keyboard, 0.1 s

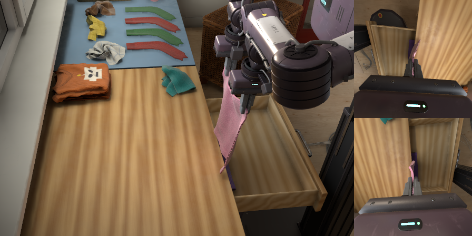R 181 686 1036, -4 100 8, 99 3 13, 3. L 207 686 852, -3 100 7, -99 -2 -13, 3. Base. Camera 1717, 2 65 76, 100 -3 0

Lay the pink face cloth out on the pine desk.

R> d5 f1 w2 x3 L> d6 f1 w1 l1 x2
